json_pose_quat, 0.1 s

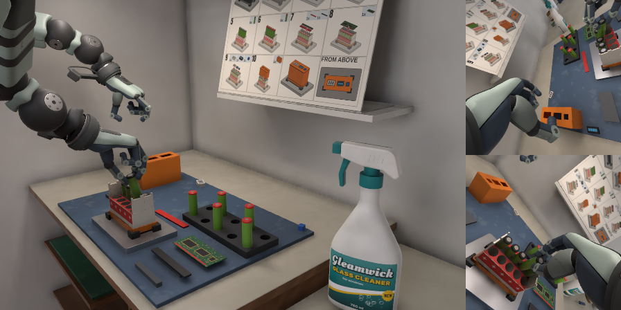R 445 34 129, 25 -2 -97, 97 5 25, 11, tips 13 27 104, 20 50 105, 6 51 105, -8 36 47. L 543 263 186, 1 0 -100, -70 71 0, 31, tips 12 -9 91, 13 -70 92, 5 -37 62, -8 -34 55. Base. Camera 192 -672 378, 55 79 -28, 81 -58 -2
{"right": {"position": [0.445, 0.034, 0.129], "rotation": [0.097, 0.685, 0.718, 0.080], "gripper": 0.011, "thumb": [0.013, 0.027, 0.104], "index": [0.020, 0.050, 0.105], "middle": [0.006, 0.051, 0.105], "ring": [-0.008, 0.036, 0.047]}, "left": {"position": [0.543, 0.263, 0.186], "rotation": [0.002, -0.379, 0.925, -0.001], "gripper": 0.031, "thumb": [0.012, -0.009, 0.091], "index": [0.013, -0.070, 0.092], "middle": [0.005, -0.037, 0.062], "ring": [-0.008, -0.034, 0.055]}, "base": [0.000, 0.000, 0.000]}

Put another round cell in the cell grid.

{"right": {"position": [0.451, 0.034, 0.128], "rotation": [0.060, 0.688, 0.722, 0.042], "gripper": 0.000, "thumb": [0.014, 0.041, 0.100], "index": [0.019, 0.043, 0.103], "middle": [0.005, 0.044, 0.102], "ring": [-0.008, 0.035, 0.048]}, "left": {"position": [0.544, 0.263, 0.186], "index": [0.012, -0.070, 0.092]}}
